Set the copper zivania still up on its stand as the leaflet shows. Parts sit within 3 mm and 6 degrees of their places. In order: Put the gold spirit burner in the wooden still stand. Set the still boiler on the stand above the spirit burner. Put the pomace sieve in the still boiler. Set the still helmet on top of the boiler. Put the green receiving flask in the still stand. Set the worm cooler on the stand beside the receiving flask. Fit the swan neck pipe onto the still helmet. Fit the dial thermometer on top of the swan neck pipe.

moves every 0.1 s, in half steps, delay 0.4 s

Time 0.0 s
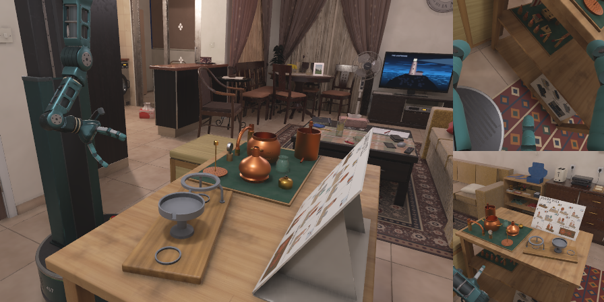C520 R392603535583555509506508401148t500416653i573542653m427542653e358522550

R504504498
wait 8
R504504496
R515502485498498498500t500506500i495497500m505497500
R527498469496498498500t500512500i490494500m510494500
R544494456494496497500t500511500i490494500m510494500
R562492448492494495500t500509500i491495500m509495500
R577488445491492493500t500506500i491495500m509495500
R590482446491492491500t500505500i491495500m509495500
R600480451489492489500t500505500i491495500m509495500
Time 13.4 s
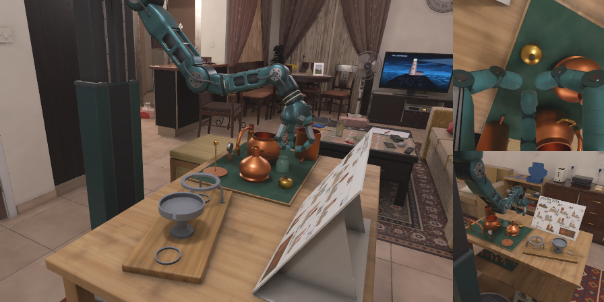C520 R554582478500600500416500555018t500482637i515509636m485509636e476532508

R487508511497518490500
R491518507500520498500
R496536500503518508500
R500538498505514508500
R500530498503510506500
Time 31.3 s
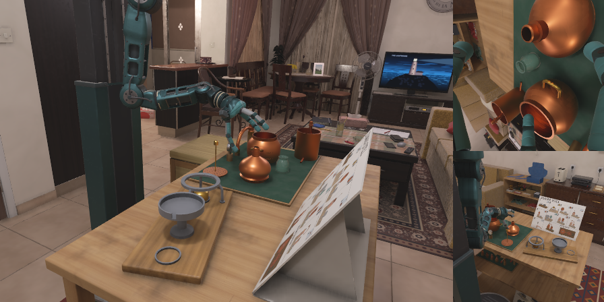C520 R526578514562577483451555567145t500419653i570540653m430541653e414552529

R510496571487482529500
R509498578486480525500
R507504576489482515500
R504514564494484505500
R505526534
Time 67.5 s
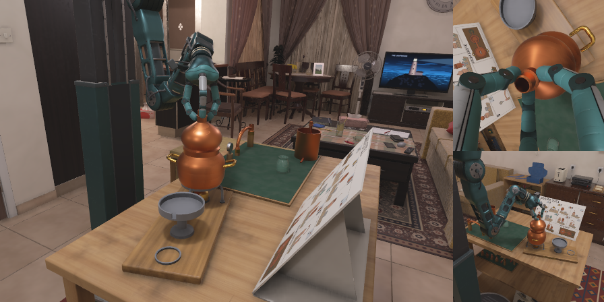C520 R483549449505590456489544589022t500480652i517510652m484509653e439550516

Rt500499500i501500500m499500500
Rt500499500i501501500m499501500
Rt500498500i501501500m499501500
Rt500498500i502501500m498501500
Rt500495500i505503500m494504500
Rt500493499i507504499m491505499
hold
Rt500498500i502501500m497502500
hold
Rm501499500
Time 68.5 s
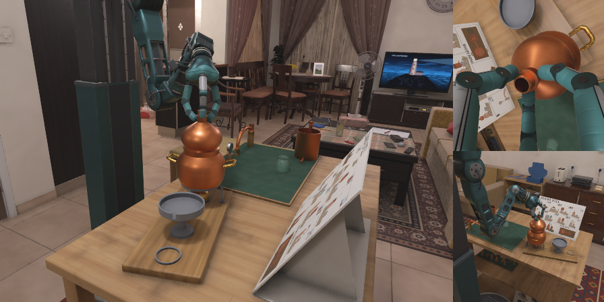C520 R483549449505590456488544589033t500475653i522512653m479512653e439551517

Rt500501500
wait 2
R498488500t500494500i505503500m495503500
R498472502t500489500i509505500m491505500
R499460506i509505500
R501458510502500498500
R516476523503500492500
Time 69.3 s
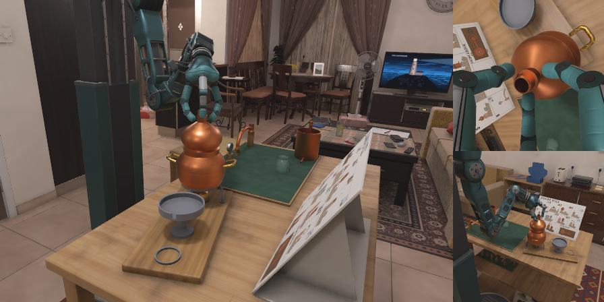C520 R483549449505590456489544589041t500472652i525514653m475514652e440550516

R533500537505502488500
R548526548512506481500
R557544551518508474500
R561552553524508472500
R563550555526510476500
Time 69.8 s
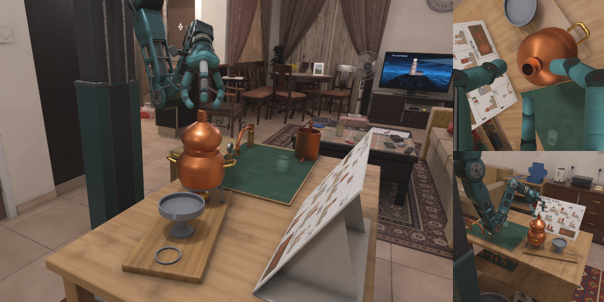C520 R485540453508590457490543589061t500461652i534520653m467519652e445549513

R567546558524510480500
R572542562523510484500
R574538564519512486500
R576534564515514489500
R574536564515514491500
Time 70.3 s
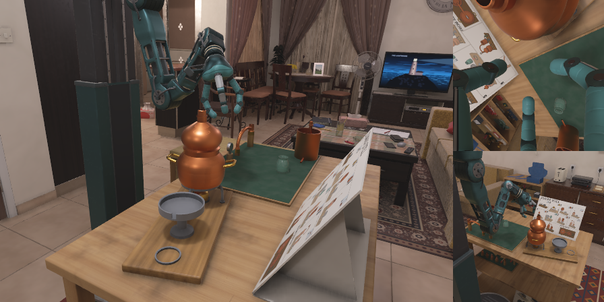C520 R502551470526593473506527596062t500461652i534520653m466519652e445550519

R572540564515514491500
R570546562515514491500
R568552560515512491500
R565558557517512488500
R563564555521512488500
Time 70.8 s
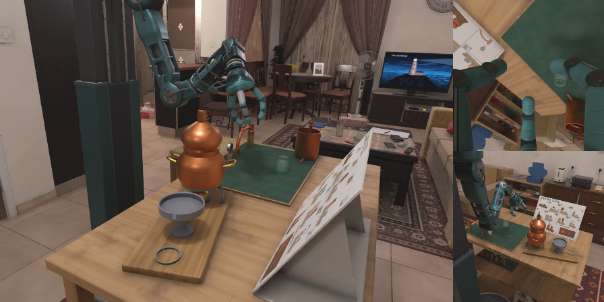C520 R523561489533593484520510597062t500461652i534520653m466519652e453547523

R559568551525512490500
R554572547525510492500
R545570536522508494500
R534566525514506497500
R521552512508502497500
